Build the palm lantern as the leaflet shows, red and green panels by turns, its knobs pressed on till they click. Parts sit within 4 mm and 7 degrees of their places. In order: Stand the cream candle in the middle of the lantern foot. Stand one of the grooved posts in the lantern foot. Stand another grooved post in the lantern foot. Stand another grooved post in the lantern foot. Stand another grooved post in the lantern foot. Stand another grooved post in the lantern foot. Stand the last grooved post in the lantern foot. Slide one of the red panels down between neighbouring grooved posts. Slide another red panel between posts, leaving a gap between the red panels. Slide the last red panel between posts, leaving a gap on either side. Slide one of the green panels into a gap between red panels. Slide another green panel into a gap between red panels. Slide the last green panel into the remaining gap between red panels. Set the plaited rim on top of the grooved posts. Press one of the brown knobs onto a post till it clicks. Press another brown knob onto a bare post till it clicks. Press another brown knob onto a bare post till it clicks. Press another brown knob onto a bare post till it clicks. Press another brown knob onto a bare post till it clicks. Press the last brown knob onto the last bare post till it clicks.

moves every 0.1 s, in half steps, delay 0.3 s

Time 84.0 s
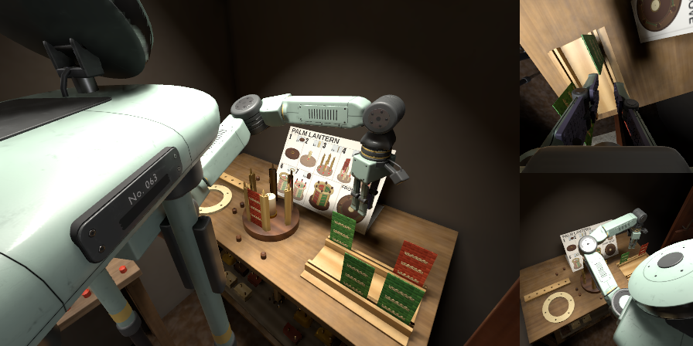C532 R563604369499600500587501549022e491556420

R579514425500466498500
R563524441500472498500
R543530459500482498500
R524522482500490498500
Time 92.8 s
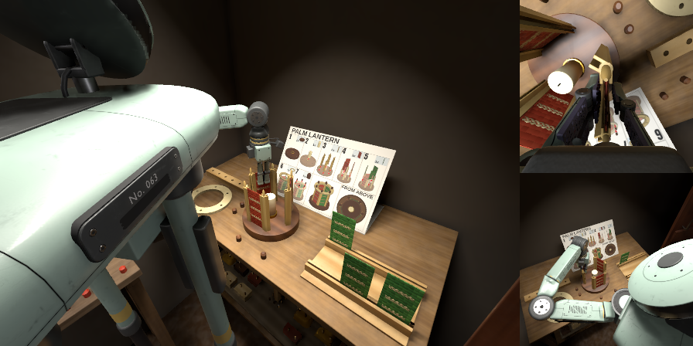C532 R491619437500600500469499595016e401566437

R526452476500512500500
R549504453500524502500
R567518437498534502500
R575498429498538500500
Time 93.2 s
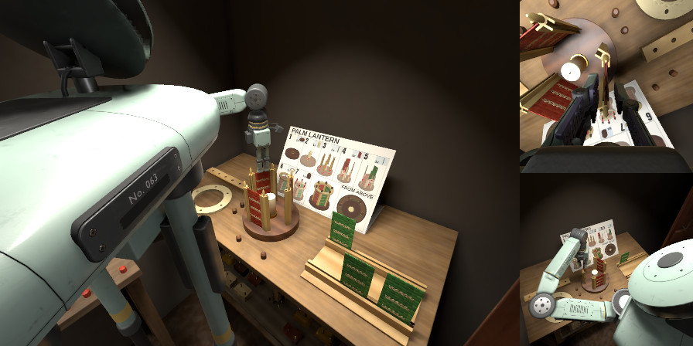C532 R491601436500600501470499595022e404557435

R581482423500540498500
R581478421500540498500
R579484425500540500500
R581492423498540500500e604498504
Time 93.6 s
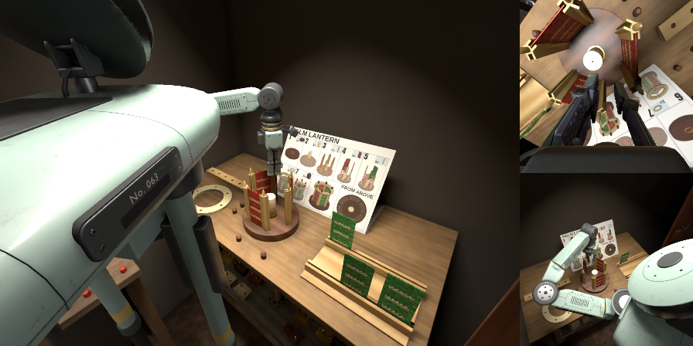C532 R503603425499600500490500599022e416557439

R583504421498542500500
R583516421498542498500
R581522423500542498500
R579522425500540498500
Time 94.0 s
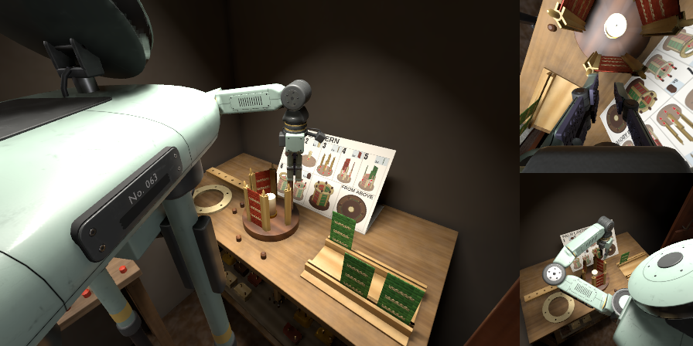C532 R522599407499600500522500597022e443554440

R581524423500540498500
R577526427500538498500
R561530441500532498500
R541534461500522498500
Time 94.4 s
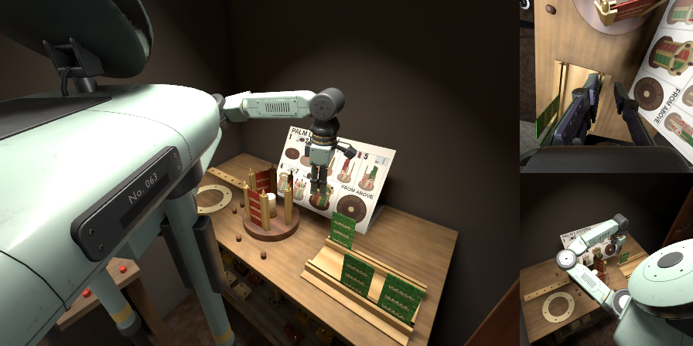C532 R539603390499600500550500587022e465556435

R522524482
R508510494
hold
hold
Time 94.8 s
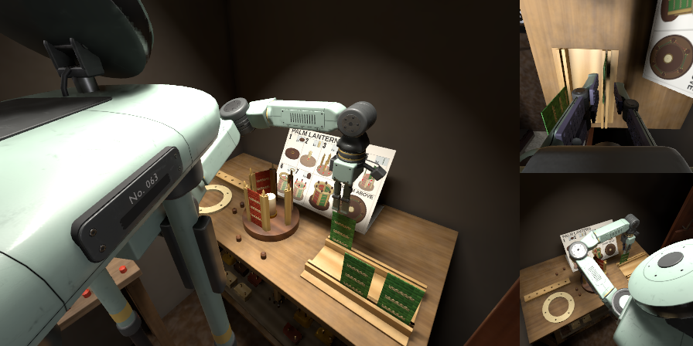C532 R549609380499600501566500575022e476558431

R498528502
R498556500
R500572500
R500564500
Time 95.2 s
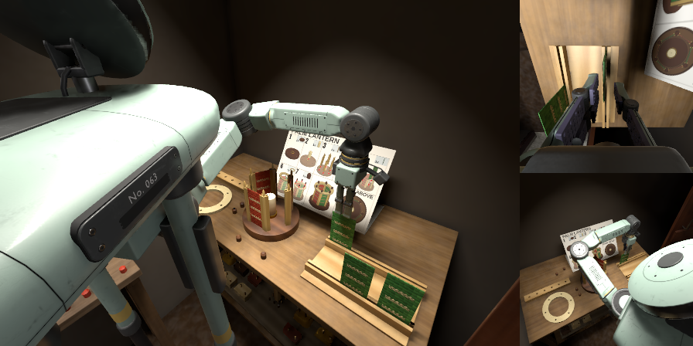C532 R550610379500600500566500575022e477559431

R500540500
hold
R500500500
hold
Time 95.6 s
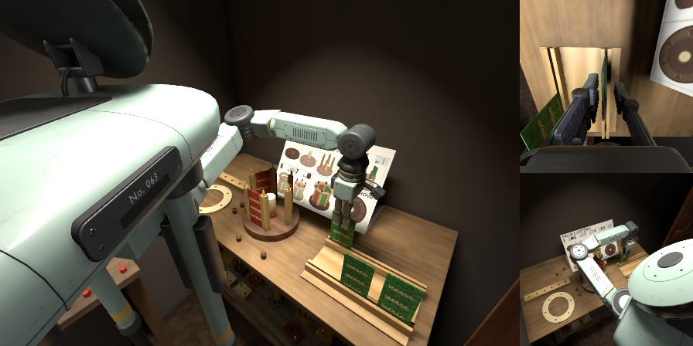C532 R550622379500600500566500575022e478564433

R500500500500500500478
hold
hold
hold
hold
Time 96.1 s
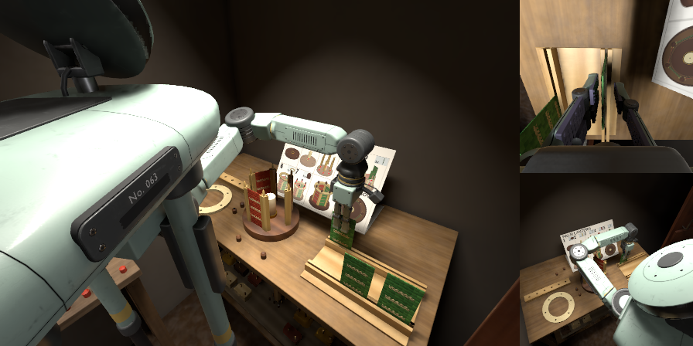C532 R550624379500600500566500575020e478565433

hold
hold
hold
hold
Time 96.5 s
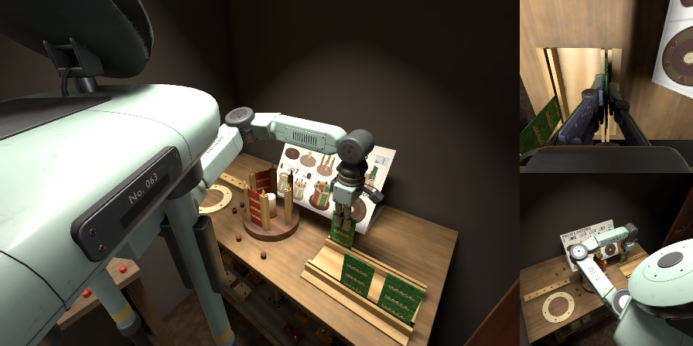C532 R550624379500600500566500575003e478565433

hold
R500472500
R498440502
R490412506500494500500
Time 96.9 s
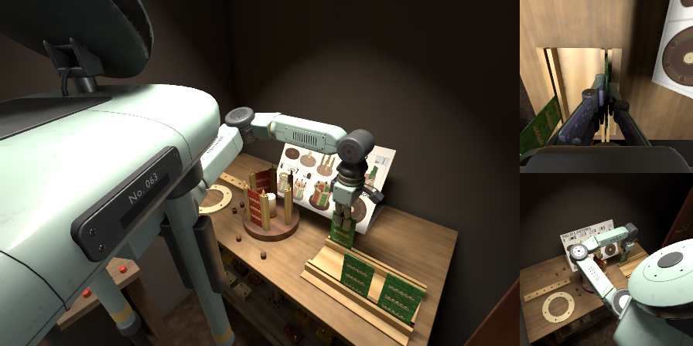C532 R550624379500600500566500575003e478565433

R474406512500484500500
R450412523500468500500
R430426531500456500500e426462515
R421436537498450502500
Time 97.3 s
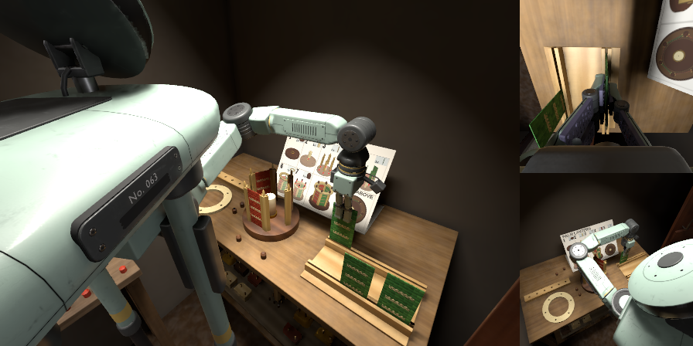C532 R549611380500600500564500577003e474558432

R417440539498448502500
R417440539500448502500
R417440539500448502500e420490511
R415438539500446502500e420498511
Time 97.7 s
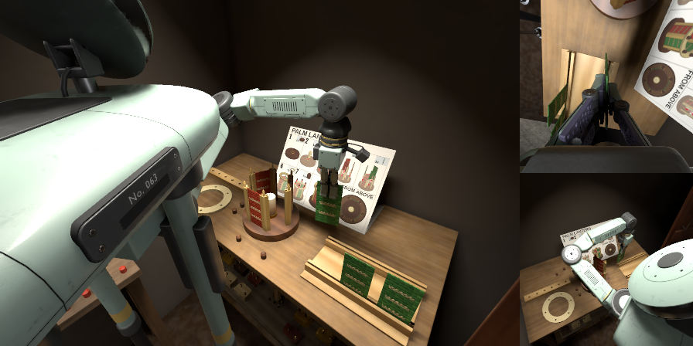C532 R537598385501600500542500591003e462552435

R415440541500446502500
R417440539500448504500
R421448537500450502500
R440486529500462502500
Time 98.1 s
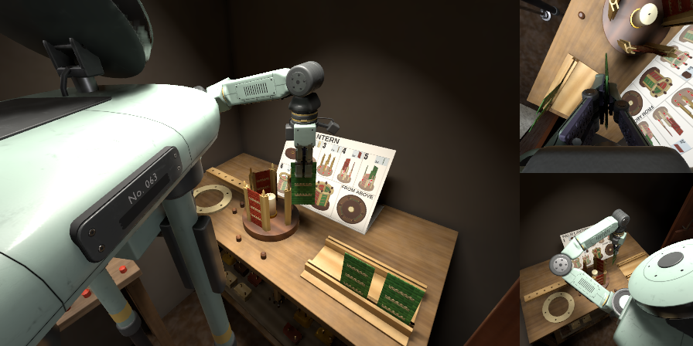C532 R519585393501600500506500600003e443548437

R466524517500478502500
R486530506498490502500
hold
hold
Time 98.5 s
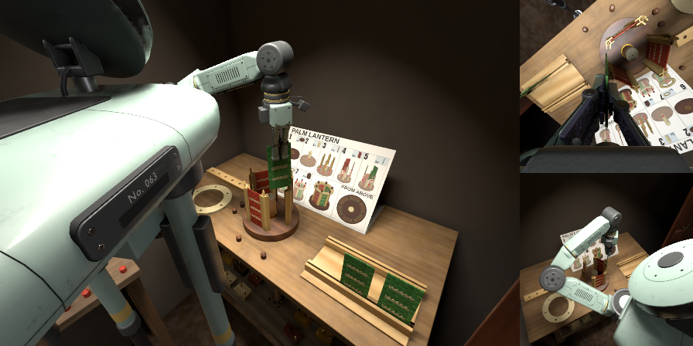C532 R504576401501600501473500596003e425544434

hold
R502508500502500502500
R502516500
R502528500
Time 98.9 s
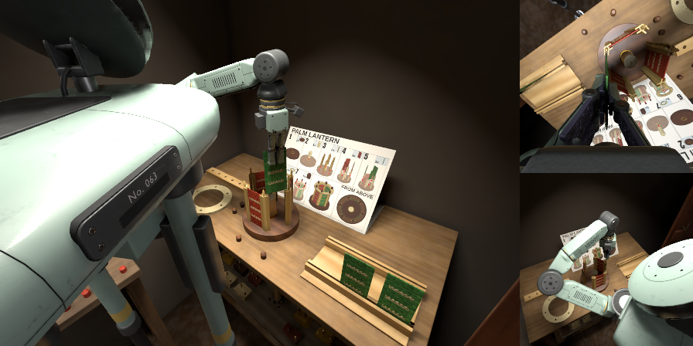C532 R502579401500600500469500595003e423545435

R500540500
R500562500
R500584500
R500596500e496544520
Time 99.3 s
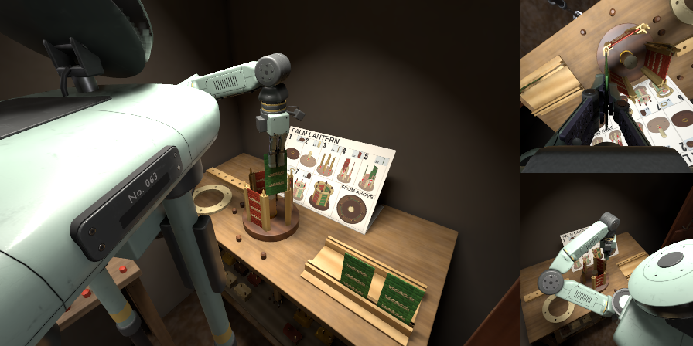C532 R503584401499600501469499595003e423547435

R500600500
R500592500
R500584500
R500562500
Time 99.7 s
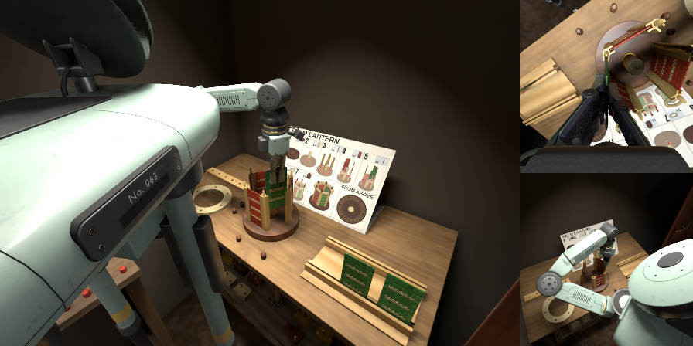C532 R503599401499600501469499595003e422552438

R500542500
R500522500
hold
hold
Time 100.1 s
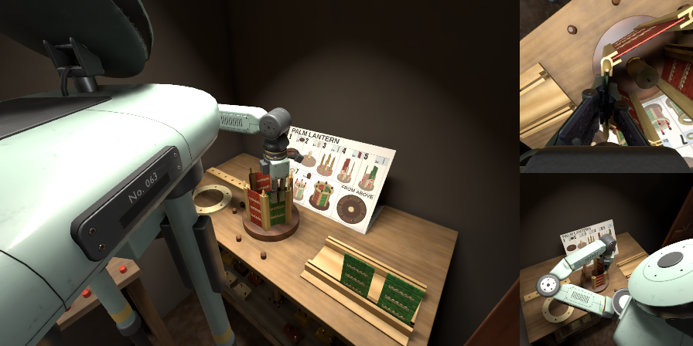C532 R503616401499600500469499595003e422559441

hold
R500502500500500500510
hold
hold
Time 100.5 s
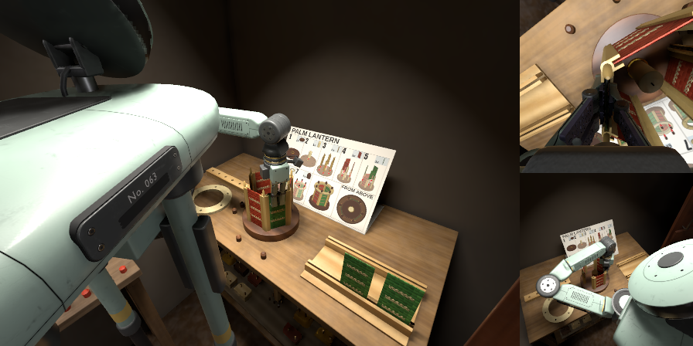C532 R502618401499600501469499595003e422560441

hold
hold
hold
hold
